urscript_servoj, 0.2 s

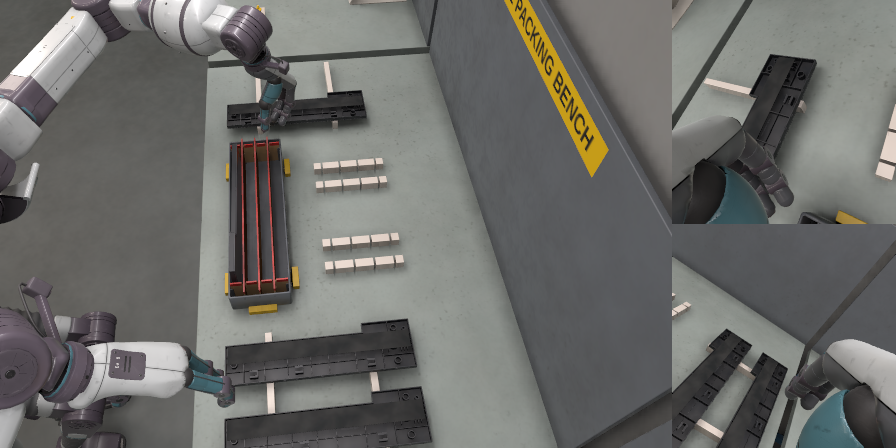R joints 152 76 -70 126 -88 98 -130, 559 -332 301, 0 0 -100, 100 0 0, 119, tips 21 -14 152, 30 130 154, 6 130 155. L joints 142 65 -90 105 85 -101 91, 712 374 118, -23 -31 -92, -56 -73 39, 38, tips 21 -29 153, 30 -87 155, 6 -88 154. Torso joints 257. Base. Camera 759 -589 1048, 6 57 -82, 99 -11 0
servoj([2.6510, 1.3206, -1.2258, 2.2068, -1.5343, 1.7107, -2.2619]) # right
rq_move(0) # right
set_thumb([0.021, -0.014, 0.152]) # right
set_index([0.030, 0.130, 0.154]) # right
set_middle([0.006, 0.130, 0.155]) # right
servoj([2.4832, 1.1310, -1.5736, 1.8341, 1.4885, -1.7704, 1.5932]) # left
rq_move(173) # left
set_thumb([0.021, -0.029, 0.153]) # left
set_index([0.030, -0.087, 0.155]) # left
set_middle([0.006, -0.088, 0.154]) # left
set_torso([0.257])
set_base([0.000, 0.000, 0.0000])

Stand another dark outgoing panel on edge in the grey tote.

servoj([2.6493, 1.3206, -1.2272, 2.2069, -1.5352, 1.7096, -2.2620]) # right
servoj([2.4578, 1.1392, -1.5608, 1.7262, 1.5241, -1.7856, 1.6249]) # left
rq_move(172) # left
set_thumb([0.021, -0.028, 0.153]) # left
set_base([0.000, 0.000, 0.0002])
